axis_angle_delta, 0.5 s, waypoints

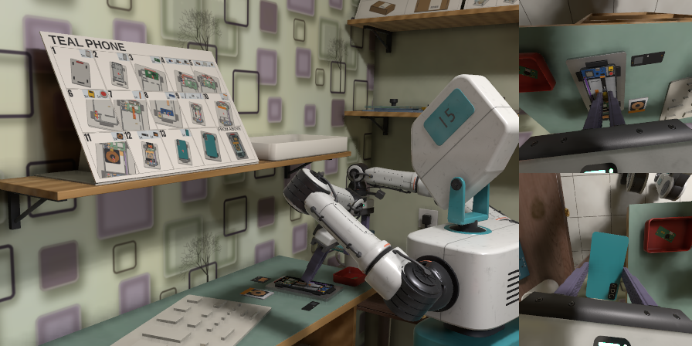R 611 -271 55, 0 0 -100, -3 100 0, 78. L 522 46 45, 43 15 -89, -33 94 0, 12. Base. Camera -555 1161 541, 75 -65 -13, -65 -76 1

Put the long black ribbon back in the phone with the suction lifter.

right position: 0.1 0.0 0.0; rotation: 0.26 0.96 -0.06 0.1; gripper: 6.9
left position: 0.0 0.0 0.8; rotation: -0.27 0.94 -0.22 1.6; gripper: 0.0
base: 0.0 0.0 0.0
